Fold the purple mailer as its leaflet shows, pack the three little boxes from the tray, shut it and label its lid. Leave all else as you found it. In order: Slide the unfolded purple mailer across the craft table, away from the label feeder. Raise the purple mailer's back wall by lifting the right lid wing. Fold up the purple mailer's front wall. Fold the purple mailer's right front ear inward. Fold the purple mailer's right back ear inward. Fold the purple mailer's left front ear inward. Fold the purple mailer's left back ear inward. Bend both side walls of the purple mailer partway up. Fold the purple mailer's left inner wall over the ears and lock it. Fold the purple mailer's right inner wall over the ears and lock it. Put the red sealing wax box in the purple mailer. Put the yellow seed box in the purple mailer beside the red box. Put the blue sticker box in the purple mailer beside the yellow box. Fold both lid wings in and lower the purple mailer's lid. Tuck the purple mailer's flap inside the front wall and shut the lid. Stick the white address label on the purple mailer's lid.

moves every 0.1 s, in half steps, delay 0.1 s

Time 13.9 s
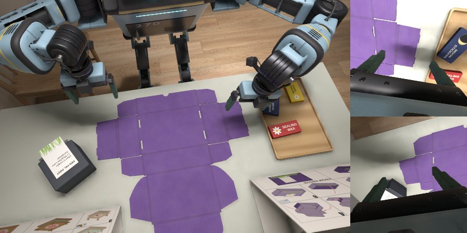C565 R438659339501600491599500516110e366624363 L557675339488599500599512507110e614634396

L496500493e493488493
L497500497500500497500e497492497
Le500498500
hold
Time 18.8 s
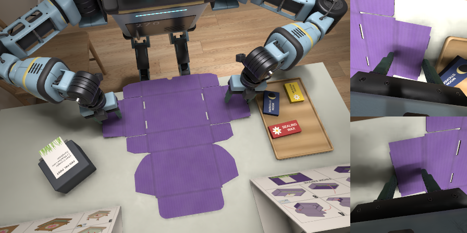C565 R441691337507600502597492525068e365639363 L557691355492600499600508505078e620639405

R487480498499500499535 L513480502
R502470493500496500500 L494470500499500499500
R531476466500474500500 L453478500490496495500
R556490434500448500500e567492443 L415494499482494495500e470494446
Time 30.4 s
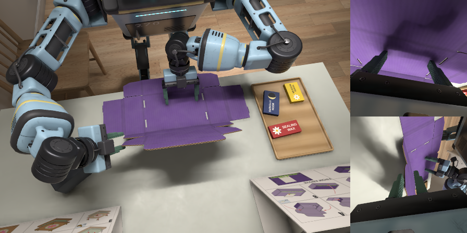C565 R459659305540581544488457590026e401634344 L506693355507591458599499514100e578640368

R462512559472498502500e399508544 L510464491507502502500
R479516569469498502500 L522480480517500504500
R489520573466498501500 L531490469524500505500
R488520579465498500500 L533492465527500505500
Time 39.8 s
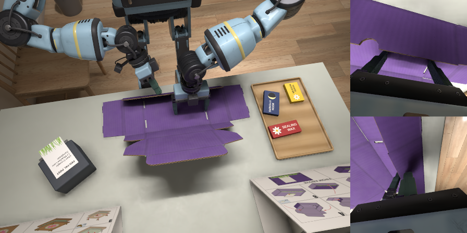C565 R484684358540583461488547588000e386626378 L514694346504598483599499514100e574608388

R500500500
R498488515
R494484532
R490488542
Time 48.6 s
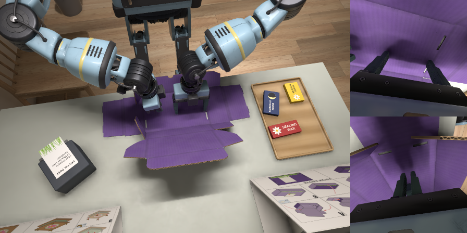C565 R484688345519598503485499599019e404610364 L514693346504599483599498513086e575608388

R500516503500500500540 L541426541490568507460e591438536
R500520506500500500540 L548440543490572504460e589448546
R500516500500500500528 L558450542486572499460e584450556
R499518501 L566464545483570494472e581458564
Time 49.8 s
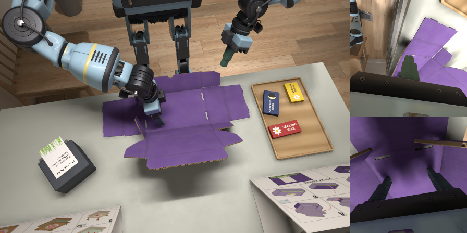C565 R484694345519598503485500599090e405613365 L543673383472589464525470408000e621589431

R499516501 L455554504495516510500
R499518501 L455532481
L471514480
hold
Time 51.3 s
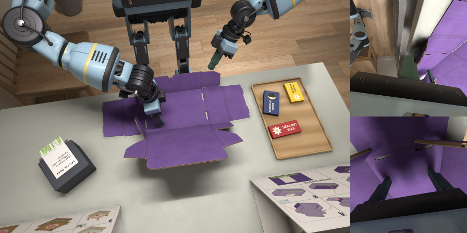C565 R484694345519598502485501599090e405614365 L533685386461585463513466407000e618600427

Le506528533
L501500499499500501500e504530534
Le504530531
Le503530530
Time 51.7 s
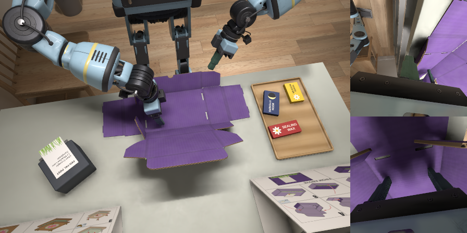C565 R484694345519598502485501599090e405613365 L534685386461584463513466407000e619604433

L500500497e500528527
Le499528528
Le496528528
Le496528528
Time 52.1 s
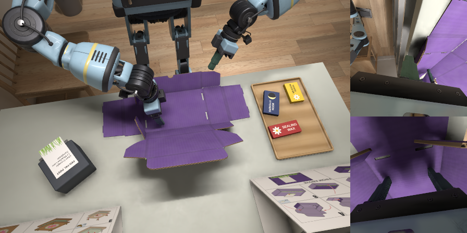C565 R484694345519598502485501599090e405614365 L534684386461584463513466407000e619610439

Le495528527
L500500497e495528527
Le492530527
Le492530527
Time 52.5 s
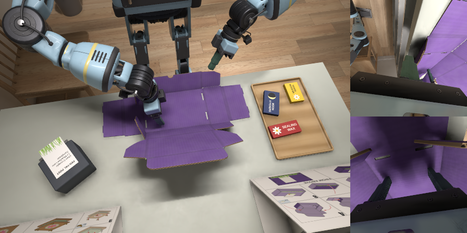C565 R484694345519598502485501599090e405614365 L534685386461585463513466407000e618616445

Le489530526
L500502497e488530528
Le486530529
Le483532529
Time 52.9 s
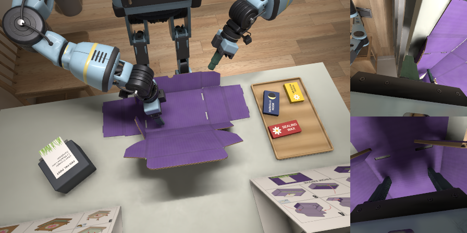C565 R484694345519598502485501599090e405613365 L534685386461585464513466407000e616623450

L500500497e483534529
Le480536532
R499520501 L503502492e479534527
R499522501 L514504457502502509500e487518498
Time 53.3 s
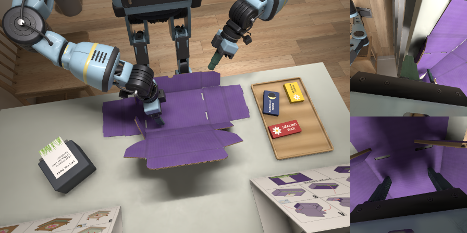C565 R484694345519598502485501599090e405613365 L533684386461585464513466407000e612630457

R499526501 L526506419505506517500e496504463
L519504409509506519500
L503502424514504515500
L482500443517502509500
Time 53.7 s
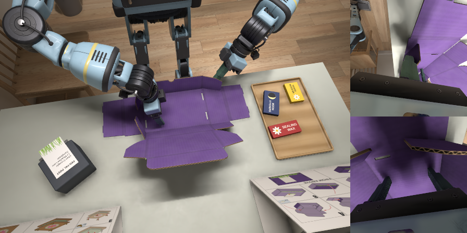C565 R484694345519598502485501599090e405614365 L537685371450582470513473405000e610632451

L469498455518500505500
L459498470515498502500
L455498481508498500500
L456502494504500499500
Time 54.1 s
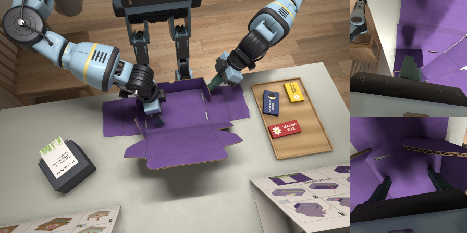C565 R484694345519598502485501599090e405614365 L530685364447583480514485402000e603637439

L459502503
L463504510
L468502513
L475502512
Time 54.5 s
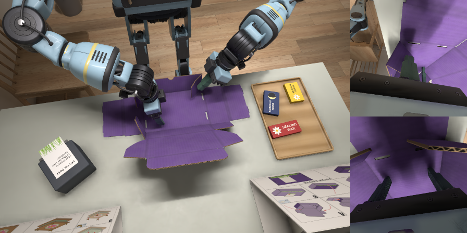C565 R484694345519598502485501599090e405614365 L521685365448583481514486402000e598640436

L487502507
L512502492
L537498472501500501500
L569486442505500509500
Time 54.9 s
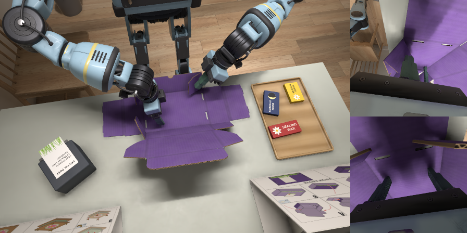C565 R484694345519598502485501599090e405614365 L521685365448583481514486402000e597641436

L592472417512502516500
L604464407516502520500
L600466405516500520500
L582472406509500516500
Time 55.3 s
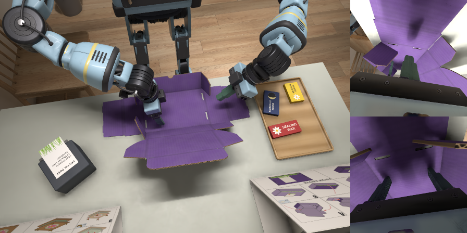C565 R484694345519598502485501599090e405614365 L540679349438578489514496401000e600635429

L565478402502500514500
L546488408500500508500
L527500420
L516510428
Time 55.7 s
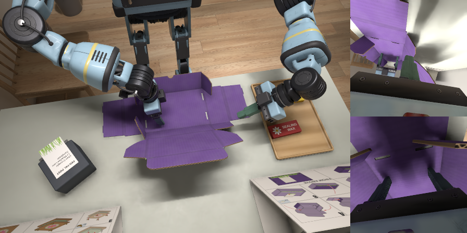C565 R484694345519598502485501599090e405614365 L553674330431571491513500401000e593629413

L513514434
L494530440496496496500
L468554448493492493500
L450558475496494496500
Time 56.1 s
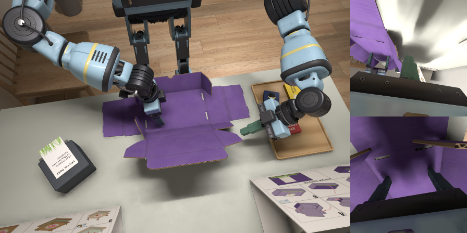C565 R484694345519598502485501599090e405614365 L552678317431572488515498401000e581623399

L444538508504502502500
L465520535506504503500
L492508551504502502500
L509506560501494501500
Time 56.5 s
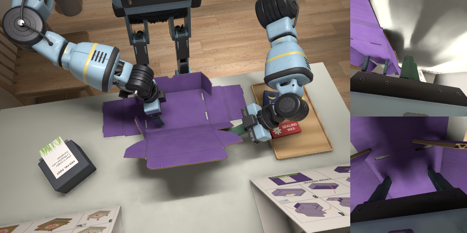C565 R484694345519598502485501599090e405614365 L543685320431572490514499401000e576627399

L502502555501482501500e567536585
L492504553503472500500
L487502550501464499500
L477504546504452496500e533536589
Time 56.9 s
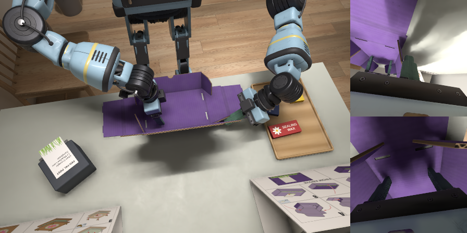C565 R484694345519598502485501599090e405614365 L543685332434573480529500404000e589635416

L466500537507442493500e501550581
L452498522509438492500e466560561
L450496508509436492500e452552533
L451496494509440492500e444542508
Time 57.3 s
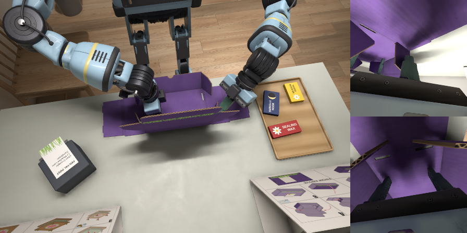C565 R484694345519598502485501599090e405614365 L536685339453578458566500425000e591645433

L455500487509452495500
L461508481507474496500
L467512479
L474512481
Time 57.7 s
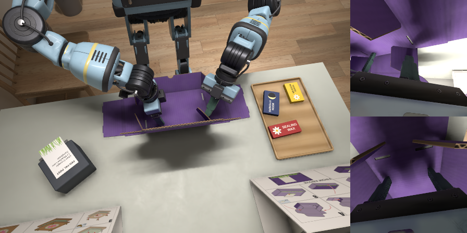C565 R484694345519598502485501599090e405614365 L527685337469581451585500447000e580651432

L482510484
L491506487
L496504490
hold
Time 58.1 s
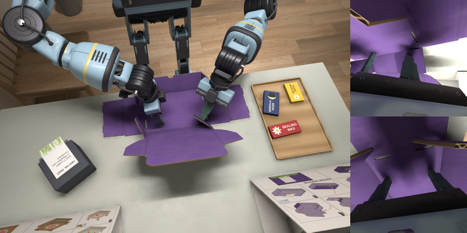C565 R484694345519598502485501599090e405614365 L524686334469582451585500447000e576652429

hold
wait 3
L500504497
hold
hold
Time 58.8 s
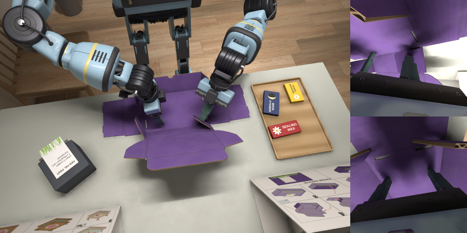C565 R484694345519598502485501599090e405614365 L524686334469581451585500447000e576652429

R500476500503500500470 L494472532517526495540
R497428500503502500500 L496440566536550492540
R492388494501516501500 L524414570549540485540
R475390496505534506500e469438490 L553418566555514477540
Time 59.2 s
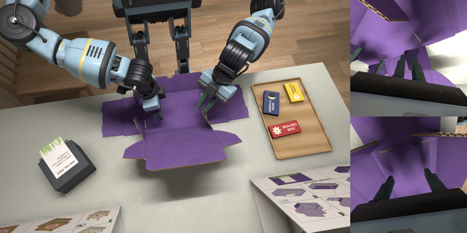C565 R484684344519598503487500599068e403610364 L524678342464589472572507431024e580648424

R458416495508552509500 L577442548548478478529
R444444492511564509500 L592476532535446482500e535470497
R431474490512570508500 L597504525526430484500e553470516
R423490487511572506500 L594516522522428485500e556468522
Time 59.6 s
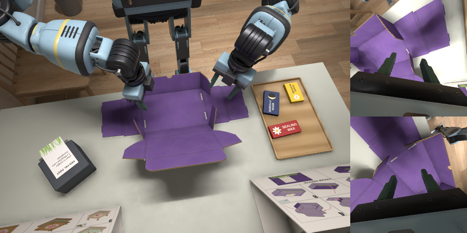C565 R474668343514599502528494596060e395600363 L540668351480598494587515453060e587638417

R417502490508574506500 L587550518518436487500e538488530
R413506488508574506500 L577582510513446491500
R414512487510572505500 L556608505509462495500
R416522485510570505500 L535610500504478496500
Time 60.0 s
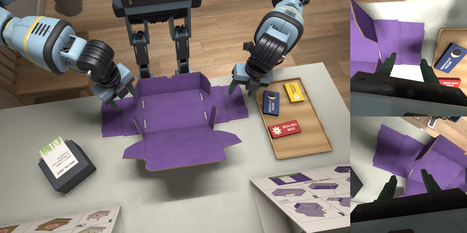C565 R456667341512599501574491567060e382599368 L558680355490599499599510497060e595636424

R421552486508562506500 L514584501
R431584487507550505500e476526522 L504546502500498500500
R451606491504534504500e495536515 L500520500
R471608492503518503500e510542507 L499512501
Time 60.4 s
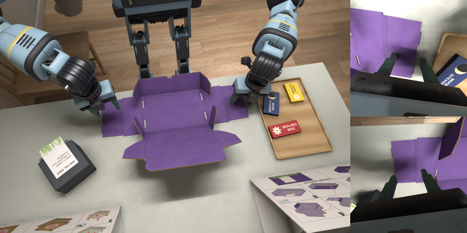C565 R440680338509600502595490530060e373602375 L561694355491600500600509504060e593640427

R489578497501508501500
R497546500
R501518499
R501512501
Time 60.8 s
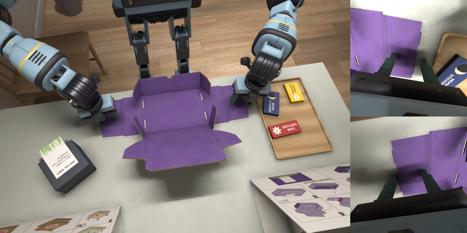C565 R437694337508600503597491524060e375609376 L561694355492600500600508504060e593640427

hold
hold
R503506500 L489506502
R504502502 L479502503
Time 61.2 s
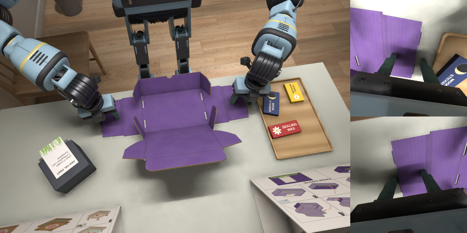C565 R437695337508600502597492524060e375609376 L561694355492600499600508504060e593640427

R510502502 L473502503500500503500
R517502504 L476502500
R517502504 L482500498
R513502502500498497500 L487500498
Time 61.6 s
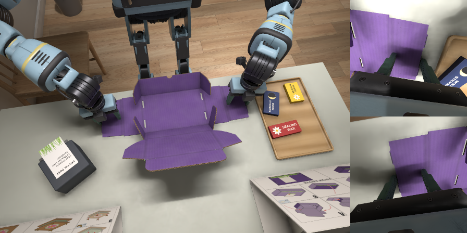C565 R439695337507600502597493524061e376609375 L558695355493600499600507504060e592641426

R511498503495496494500 L489498500493504504500
R511496503486494491500 L489496500484504504500
R511496503475498488500 L489494500472502505500
R513494502468502486500 L487492501466498504500
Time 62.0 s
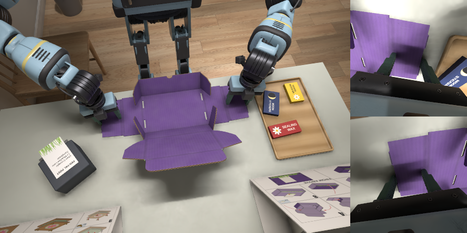C565 R439694337509599495596493526061e374609376 L557694355493599492600507503061e593641428

R514492501468512486500 L486492499466488504500
R517492498471520489500 L486494494469480504500
R516494496475524491500 L486496491474476502500
R517492495479524492500 L486492491479476501500
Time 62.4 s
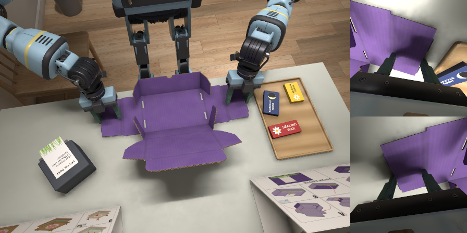C565 R439693337512595472598492516062e368611381 L557693354496595468599508512061e596643439

R517480498 L482480495
R518468502496500496500 L480470499496500504500
R517476504e499486496 L483478499
L486494499
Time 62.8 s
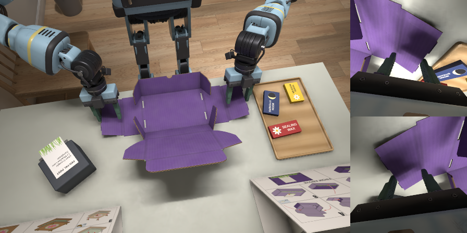C565 R440689336511592463599492509061e367612383 L556688353500592461598508519061e595645441

L489500500
hold
R511496503 L489498500
R517478504503496494500 L483480499500504506500
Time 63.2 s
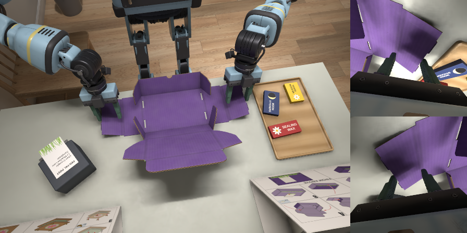C565 R440689336511592464599492509061e367611382 L556688353500592462598508519061e595645441

R524460505506494492500 L476460500502506509500
R530450505510492493500 L469452499509508510500
R534450507517492495500 L465450497515508511500
R544450509523492492500 L456452494521508514500
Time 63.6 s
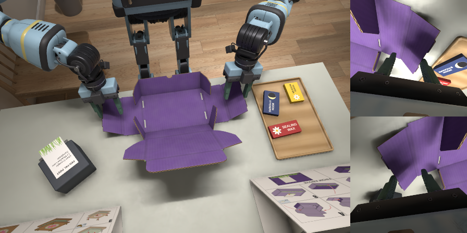C565 R444681337515594469599489512061e367608381 L552680353494594466598512516060e595643438

R552452509527492491500 L448454494525508515500
R563454510530490491500 L437454493526510517500
R572458513532488490500e548486461 L430458492526512519500
R582464515530492488500e557492461 L418464488523508519500
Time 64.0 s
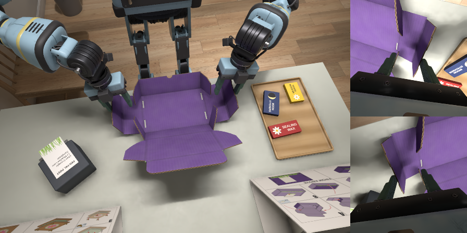C565 R455671339521597490597481515061e373604375 L541671352483597483597520513060e590642426

R587470512525496488500e561502466 L413470488520504519500e454486439
R589478513515498486500e558508474 L410478488512502516500e468482451
R583488513506500486500 L417488490502500514500e467492468
R573498511503500489500 L427496491500500511500
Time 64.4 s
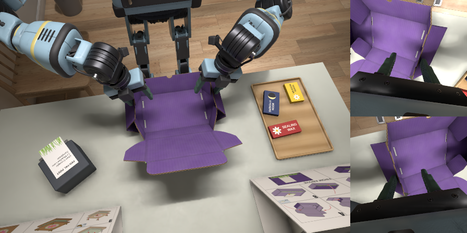C565 R474665342530595505594470514060e385604368 L523665349470595496594530513060e581639413

R552502509502500493500 L448500494500500508500
R497504500500500494500 L503504500500500506500
R440504491500500494500 L562506508498500504500
R404512485502502493500 L596514512498500507500
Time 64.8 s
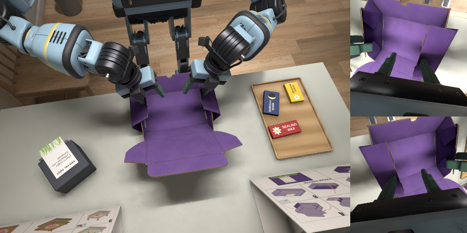C565 R479665342535594506593465514060e390606367 L518665349465594495593535513060e576640411

R397524486502500490500 L603524514498500510500
R402538485502500490500e424504548 L599536512498500510500
R411540487500500492500e439502543 L589540511498500507500
R431520490500500494500 L569522510498500504500
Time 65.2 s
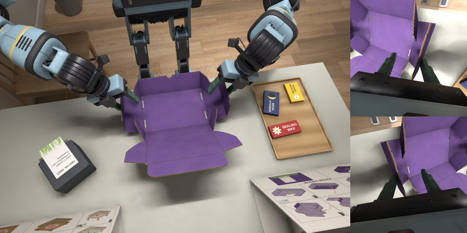C565 R458671339541591506590459513060e374607376 L538671352459591494590541513060e589640422

R447494492 L555492509
R446464498 L553462513500500500500
R445448505500496503500 L559452519
R486454508490472509500 L563472518
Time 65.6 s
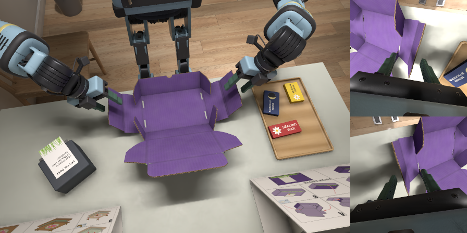C565 R445667338542590506590457513060e365605382 L551667354458591494590543513060e596638428

R536468510478446518500 L565500514500500503500
R563478510474432522500e559486446 L566516510
R563478507475430520500 L562516505
R548490505477430516500 L537508504
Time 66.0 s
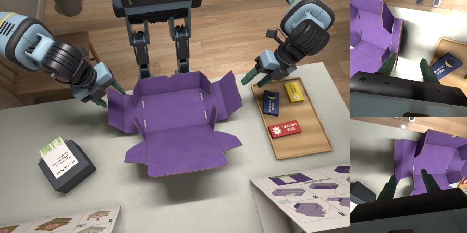C565 R453660340528596506581473553060e369601377 L565667357457590494589544513060e603634434

R534502501478428509500 L511504503
R524510500481428504500 L500500500500500500500
R520514498483426502500
R520518498484426501500e522500488
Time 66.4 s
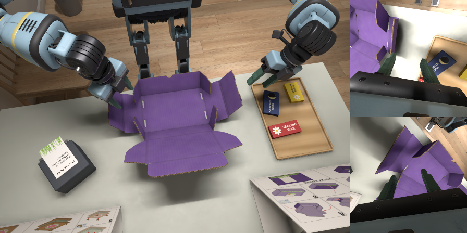C565 R460661341519598503543489590060e379600370 L568667358456590494589544512060e604633436

R517524498486428499500e519500491
R516540496486436499500e519512494
R511556498489448500500e516522496
R507542502493470498500
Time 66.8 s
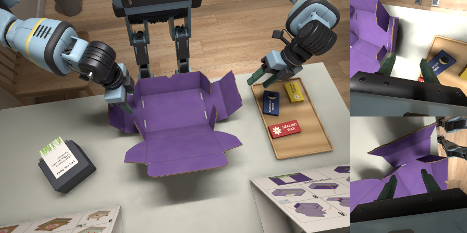C565 R463668340517598502494499600060e383601368 L568667357457590494589544512060e604633436

hold
R500498500
hold
hold
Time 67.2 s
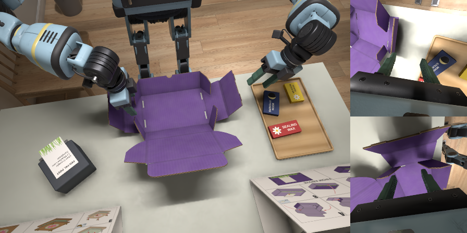C565 R464671340518598501485501599060e384603368 L568667358457590493589544512060e604633436

hold
L499500501
L500500503
R500498500
hold
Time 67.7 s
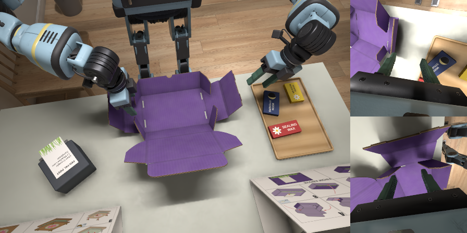C565 R464671340518598501486501599060e384603368 L568667358457590494589544513060e605633436

hold
hold
R500502500510498502540
R500504497517498504540
R503508497513500502540
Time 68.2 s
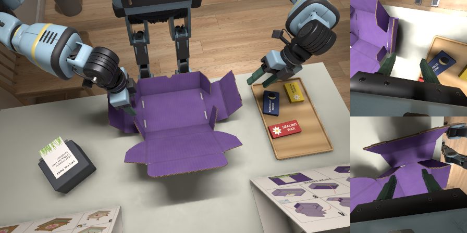C565 R464671340517598504485499599070e385603368 L568667358457590494589544512060e605633436

R501512499 L500502500
R500514500 L500512503501500499500
R499512501 L497526506500498497500
R498512504 L480556502500498503500
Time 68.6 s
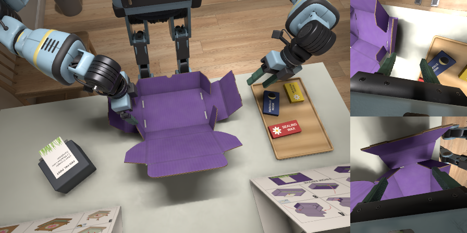C565 R464673339517598509485493599110e387604367 L568668358457590494589544513060e604633436

R498512507 L463572496498500510500
R500518506494498500500 L458548493498500513500
R500524506487498498500 L456506491498500510500
R501524507490500498500 L442478491
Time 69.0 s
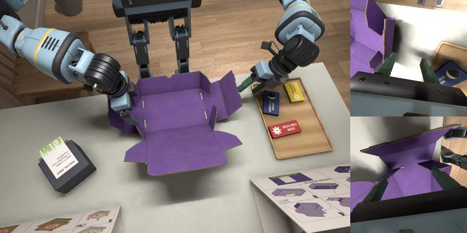C565 R464674340517598505485497599110e386604368 L562680358452588493587548513060e600639438

L430468489
R501516504506498500500 L449476492
L482492495
hold
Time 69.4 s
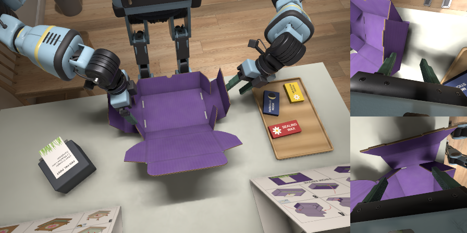C565 R463675340518598499486504599110e384605369 L549675356451587493586550513060e596641434

hold
hold
hold
L500498497
L502498496
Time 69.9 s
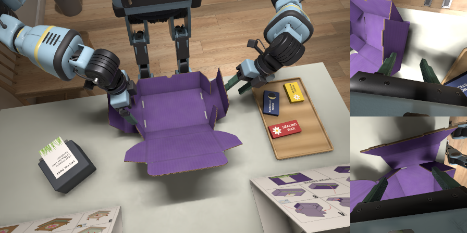C565 R463675340518598499486504599110e384605369 L549675356451587493586550513060e596641433

hold
hold
hold
R509520510504498502460 L463494493
